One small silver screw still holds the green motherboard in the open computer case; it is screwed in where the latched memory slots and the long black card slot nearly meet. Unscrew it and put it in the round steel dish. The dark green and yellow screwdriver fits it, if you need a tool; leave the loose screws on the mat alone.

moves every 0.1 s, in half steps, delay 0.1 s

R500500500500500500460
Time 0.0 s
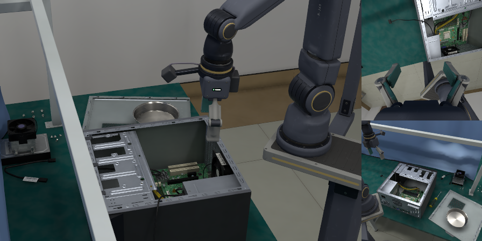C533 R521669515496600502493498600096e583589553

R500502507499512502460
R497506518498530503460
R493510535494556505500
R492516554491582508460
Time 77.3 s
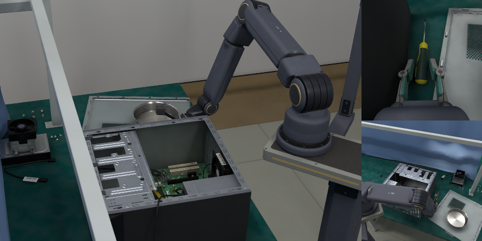C533 R487759610429564472471510595040e555653628

R505490504501498498500
R510476507503496500500
R515456514504492498500
R521438519508486496500
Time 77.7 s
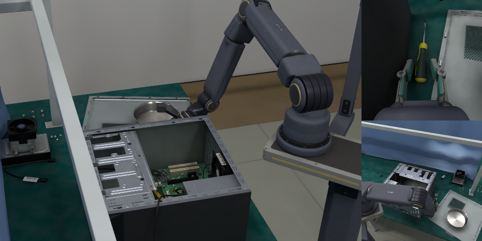C533 R488757610429564471470509595041e555650628

R519432515512478494500
R514436508516472492500
R508440503519468492500
R506444502519468492500
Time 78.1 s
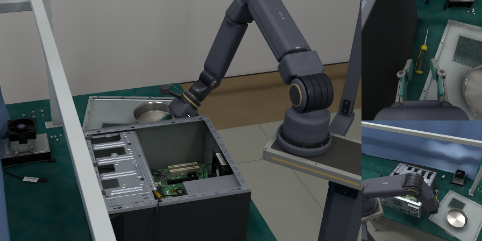C533 R492743614437570467456502590041e554634621

R504444501516470492500
R504444501516470492500
R503446502518468493500
R505448504519468492500
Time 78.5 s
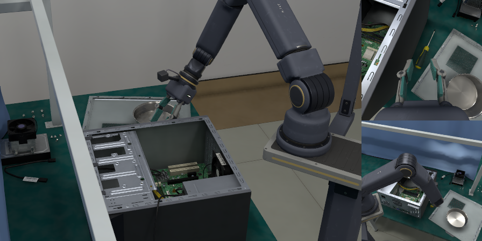C533 R493730614449578464437494577041e549621609

R507448500519470492500
R507448498518470493500
R506454492516470492500
R507460488517470491500
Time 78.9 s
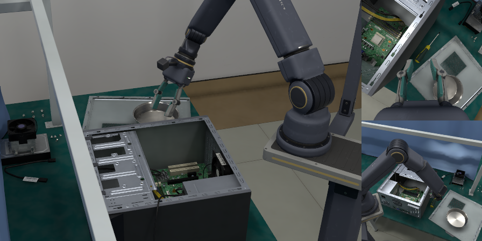C533 R495717614463587466418488557041e548610596

R507468480519470492500
R509474472518470493500
R509480464516470492500
R510486457516470492500
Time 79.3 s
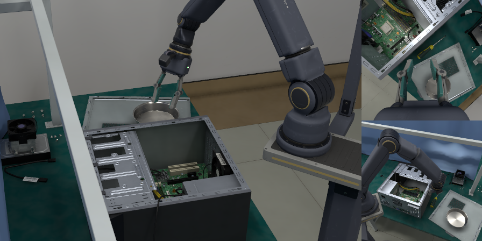C533 R496711610474592471408486537041e548605589

R512494448519470492500
R514498442519470492500
R513500440516470492500
R510502440516470492500
